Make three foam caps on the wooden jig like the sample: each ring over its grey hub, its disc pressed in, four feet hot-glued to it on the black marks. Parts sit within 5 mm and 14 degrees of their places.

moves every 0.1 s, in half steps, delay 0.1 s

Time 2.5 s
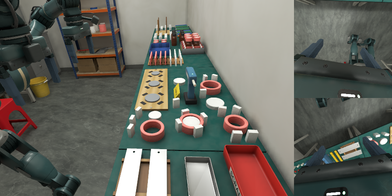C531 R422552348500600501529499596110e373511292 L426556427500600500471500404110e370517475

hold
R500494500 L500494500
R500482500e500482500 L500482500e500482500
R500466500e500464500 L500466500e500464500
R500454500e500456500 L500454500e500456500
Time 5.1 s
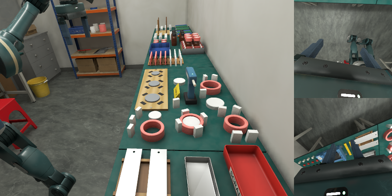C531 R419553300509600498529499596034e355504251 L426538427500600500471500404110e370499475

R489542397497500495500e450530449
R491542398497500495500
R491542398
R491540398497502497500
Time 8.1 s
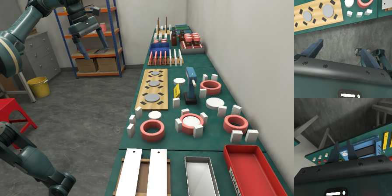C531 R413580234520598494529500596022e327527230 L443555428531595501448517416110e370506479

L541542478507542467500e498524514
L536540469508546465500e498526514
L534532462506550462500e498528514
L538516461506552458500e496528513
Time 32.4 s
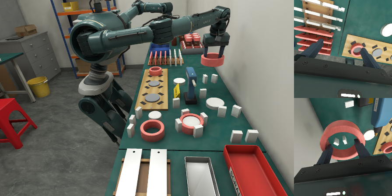C531 R573576465500598521400501496064e507529414 L528581560500600500490500401110e478525617

R396450477499454502500
R386474476499454502500
R380486477499456502500e456494419
R378490476499458502500e453494424
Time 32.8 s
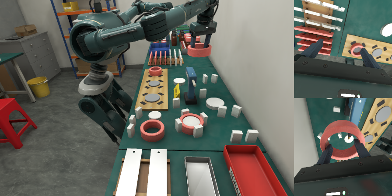C531 R550566460493598519408501461064e498525396 L528581560500600500490500401110e478525617

R378490476501458502500e454500433
R378492476501458502500e455504439
R380496477499458502500e456504448
R379502479499458502500e457508453
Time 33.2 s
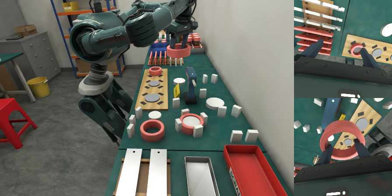C531 R522563454487598516425501434064e488525382 L528581560500600500490500401110e478525617

R387526481499462502500e460516458
R399554482501466502500e463530461
R426586490501476504500e475540470
R453608497499488502500
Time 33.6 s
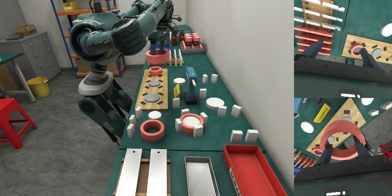C531 R499571450484598511446501416064e480531374 L527581560500600500490500401110e478525617

R475618501499494502500
R489618503
R495618505e502552501 Le500498500
R495612503e503548505
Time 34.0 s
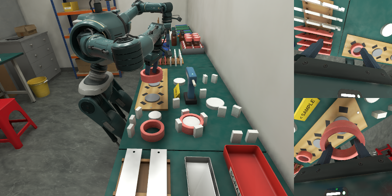C531 R494598450482598510450500414064e480543373 L528581560500600500490500401110e478525617

R496588501e501536502
R498562499e499528502
R502530501
R502508501
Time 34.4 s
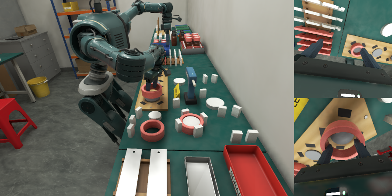C531 R494615450482598510449500414064e481550374 L528581560500600500490500401110e478525617

hold
hold
R497510497501500498500
R495520496
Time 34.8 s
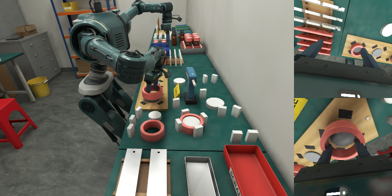C531 R494616450482598511449500414064e480550373 L528581560500600500490500401110e478525617

R495522496
R499518498
R500510500
R500504500
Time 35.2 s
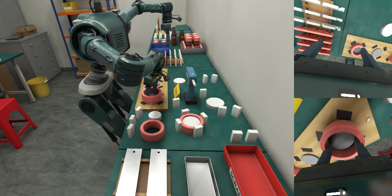C531 R493620450483598511449501414064e480552373 L528581560500600500490500401110e478525617

hold
hold
R500502500500500500490
R500502500500500500490
R498500499498500499490
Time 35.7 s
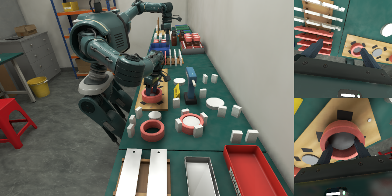C531 R493620450483598512450502414057e479552373 L528581560500600500490500401110e478525617

R500500500498500499493
hold
hold
hold
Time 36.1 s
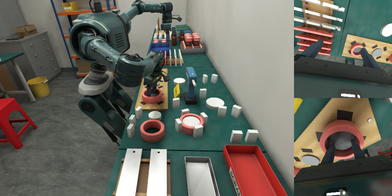C531 R493620450484598511450501414047e480552373 L528581560500600500490500401110e478525617

hold
R505470495
R510440488
R511428470500496500500
R507434444499490498500
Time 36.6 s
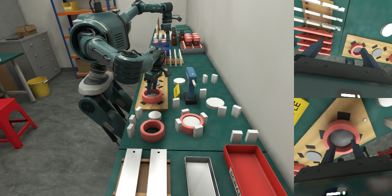C531 R495610446484598510451501413047e477547371 L528581560500600500490500401110e478525617

R502458413495484495500
R495484391494480492488
R493496384496478493500
R494498382496476491500
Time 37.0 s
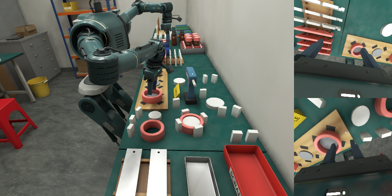C531 R494604424488599506463501407035e456544360 L528581560500600500490500401110e478525617

R492498379496476491500
R492498381496476491500
R494498388496478491500
R494498395496480491500
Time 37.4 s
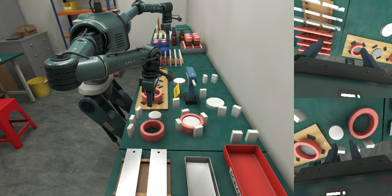C531 R493603398496600502480501402035e432543357 L528581560500600500490500401110e478525617

R495498415498482493500
R497498437497486495500
R501500467
hold
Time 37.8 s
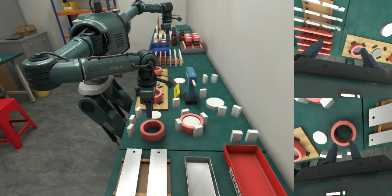C531 R493603383500600500490500400035e422542358 L528581560500600500490500401110e478525617

R500500500
hold
R500504500
R501530502
R501558502
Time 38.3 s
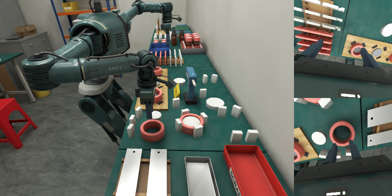C531 R493604383500600500490500400035e422542358 L528581560500600500490500401110e478525617

R499572502
R500574500
R500562500
R500546500
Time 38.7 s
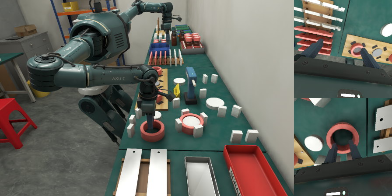C531 R493620384499600500490500401035e426543357 L528581560500600500490500401110e478525617

R499524502
R500506500
hold
hold
hold
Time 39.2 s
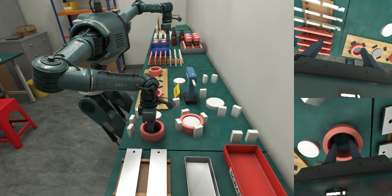C531 R493624384500600500490500401035e427543357 L528581560500600500490500401110e478525617

hold
R500500500500498500519
hold
hold
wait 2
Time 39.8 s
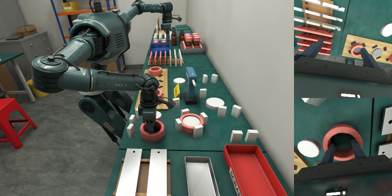C531 R493624384500600500491500400051e427543357 L528581560500600500490500401110e478525617

hold
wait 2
R500470500
R501438504
R501418519
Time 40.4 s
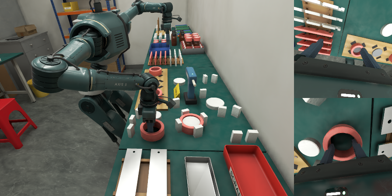C531 R493620384500600500491500400052e425543357 L528581560500600500490500401110e478525617

R504414537
R510442569
R513478601
R516496614
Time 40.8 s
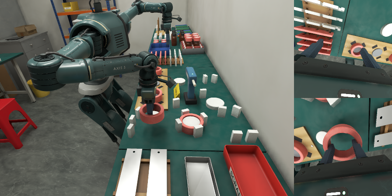C531 R494605396500600500491500400052e432543357 L527581560500600500490500401110e478525617

R515500616
R514500620501500498500e617510518
R512500622
R508500621
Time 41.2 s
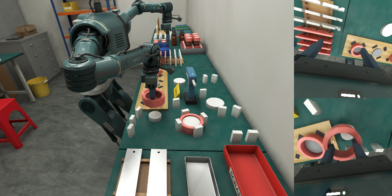C531 R497605422500600500491500400052e458546361 L528581560500600500490500401110e478525617

R503502621
R503500621
R503500621e616508589
R502500619
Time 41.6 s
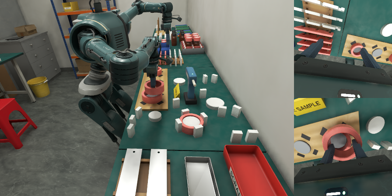C531 R497605449500600500491500400052e486549378 L528581560500600500490500401110e478525617

R500500618
R500500618
R501502616
R501514608
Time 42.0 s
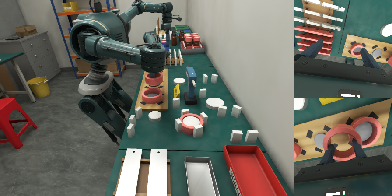C531 R497605475499600500491499400052e504552404 L528581560500600500490500401110e478525617

R501530592
R503542557
R502548523
R501532504
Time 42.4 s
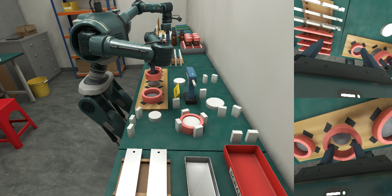C531 R497612492499600500491499400052e507557417 L528581560500600500490500401110e478525617

hold
hold
hold
R501510498
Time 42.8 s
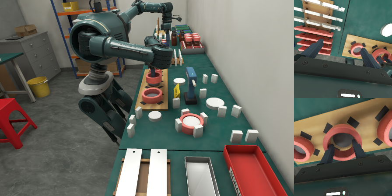C531 R497615492499600500491500400052e507558417 L528581560500600500490500401110e478525617

R499522498
R499522498
R500516500
R500514500
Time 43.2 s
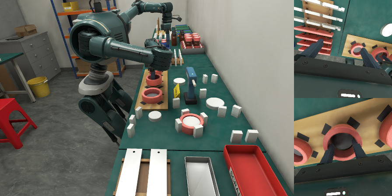C531 R497619492499600500491500400052e507560417 L528581560500600500490500401110e478525617

R500514500
R500508500
hold
hold
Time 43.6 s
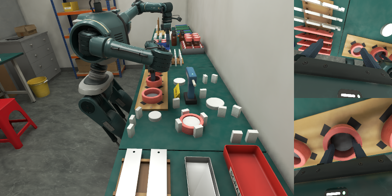C531 R497621492499600500491500400052e506561417 L528581560500600500490500401110e478525617

R500500500500500500490
R500500500500500500490
R500500500500500500489
hold
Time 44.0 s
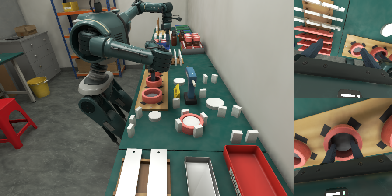C531 R497621492499600500491500400035e506561417 L528581560500600500490500401110e478525617

hold
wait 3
R500468500
R504436501
R529428502500494500500
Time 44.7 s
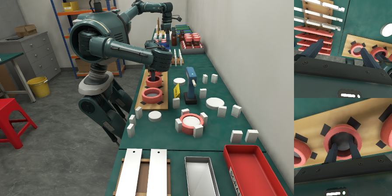C531 R497616492499600500491500400035e507557417 L528581560500600500490500401110e478525617

R559436504500486500500
R590462505500478500500
R610490506500472500540
R618502508500470500540
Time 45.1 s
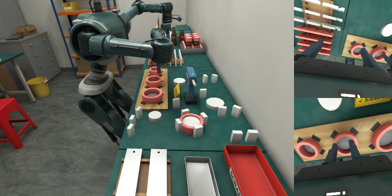C531 R513605493499600500504500400035e508551418 L528581560500600500490500401110e478525617

R612502507500472500540
R592502505501478498540
R565502504501484498540
R535502501499492498540
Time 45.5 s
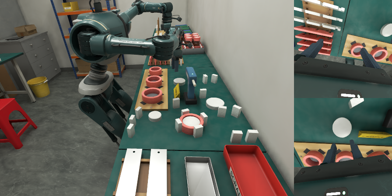C531 R535605494499600500522500403049e510550424 L528581560500600500490500401110e478525617

R512502501499498498537
Re501492502
hold
hold
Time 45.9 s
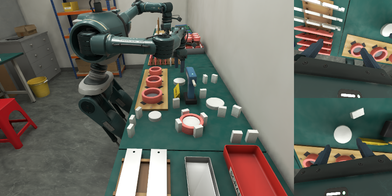C531 R538606495500600499525499403085e510549425 L528581560500600500490500401110e478525617

hold
hold
R498530499
R498560499
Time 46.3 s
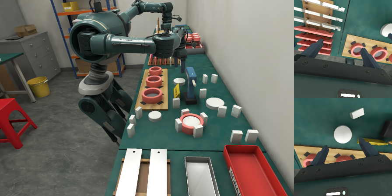C531 R538608495500600500525500403090e510550425 L527581560500600500490500401110e478525617

R499574498
R498572499
R498560499
R500544500
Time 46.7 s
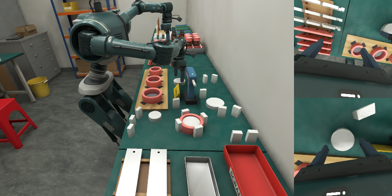C531 R537623495500600500525500403090e508559426 L528581560500600500490500401110e478525617

R502524501
R500508500502498501500
hold
R500498500500500500500
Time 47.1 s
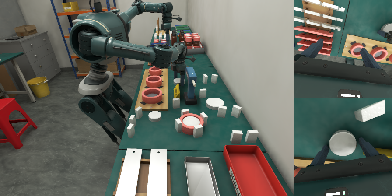C531 R537627494500600500525500403090e508560426 L528581560500600500490500401110e478525617

R499498502500500500466
R500500500
R500500500
hold
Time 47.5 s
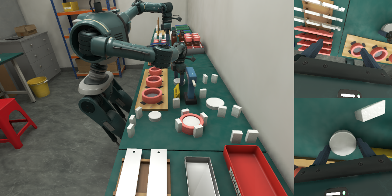C531 R537627494500600500525500403073e508560426 L528581560500600500490500401110e478525617

hold
hold
hold
hold
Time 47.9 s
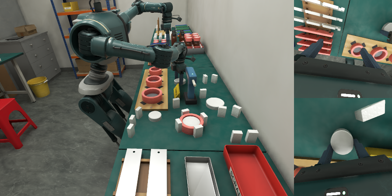C531 R537626495500600500525500403059e508560426 L528581560500600500490500401110e478525617

hold
hold
R500474500
R500446500
R496420499e508454492
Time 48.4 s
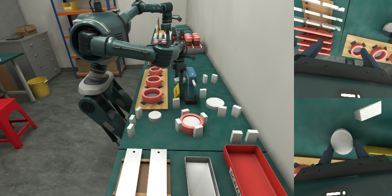C531 R537621495500600500525500403058e509558425 L528581560500600500490500401110e478525617

R485410500499502502500
R451430499498502508500
R416458495496500513500
R398482494495498517500
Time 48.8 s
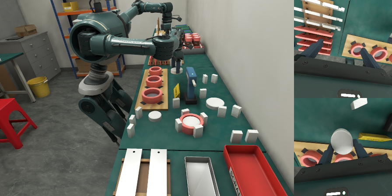C531 R527605494495600499525500403058e509550422 L528581560500600500490500401110e478525617

R391496494495500517500
R393502495495500517500e497510489
R400504495496500515500e498508493
R424514495496500513500
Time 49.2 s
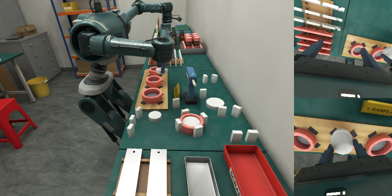C531 R504605493483599496525500403058e509552420 L528581560500600500490500401110e478525617

R451520499497500510500
R477514500
hold
hold
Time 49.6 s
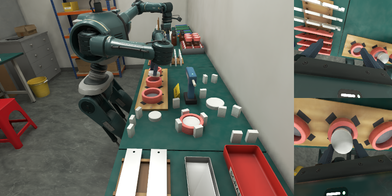C531 R497608492479598495525500403058e508555420 L528581560500600500490500401110e478525617

R500500500
hold
R495504496
R491508495501500502500
R493510496
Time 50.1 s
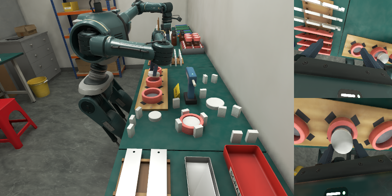C531 R496608492479598495525501403058e508556419 L528581560500600500490500401110e478525617

R498510499500500500500
R500516500
R500520500
R504516501
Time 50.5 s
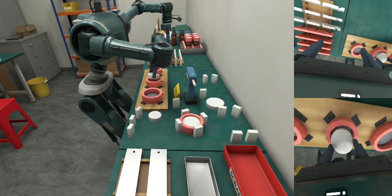C531 R496612492478598495525501403058e508557419 L528581560500600500490500401110e478525617

R506510502501500496500
R502508501503500488500
R500508500505500481500
R498508499506500477500
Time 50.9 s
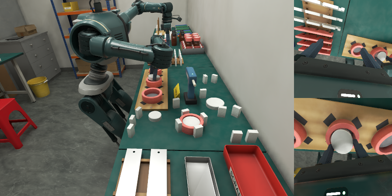C531 R496614492486599497525501403058e507558418 L528581560500600500490500401110e478525617

R498508499506500477500
R496506499505500483500
R496502499503500490500
hold
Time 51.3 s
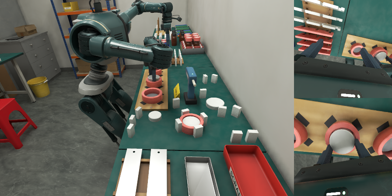C531 R496615491500600501525501403066e507557416 L528581560500600500490500401110e478525617

hold
hold
hold
R500500500500500500511
hold
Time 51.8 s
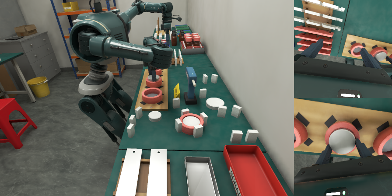C531 R496615491500600501525501403070e507557416 L528581560500600500490500401110e478525617

hold
hold
hold
R504490501498500499500
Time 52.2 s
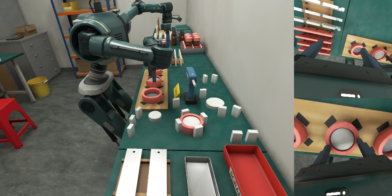C531 R496615491500600501525501403080e507557416 L528581560500600500490500401110e478525617

R508480502498500499460
R508484502498500499460
R504494501500500500463
hold
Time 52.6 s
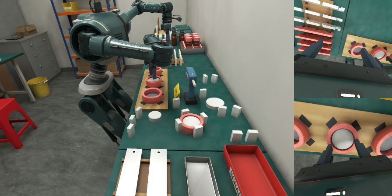C531 R497612492500600500525500403056e508555417 L528581560500600500490500401110e478525617

hold
hold
hold
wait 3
R500514500
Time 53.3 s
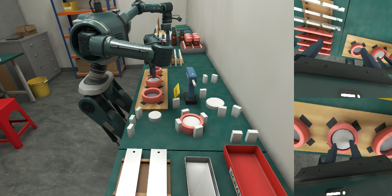C531 R497612492500600500525500403037e508555417 L528581560500600500490500401110e478525617

R501528498
R499526498
R498520499
R499518502
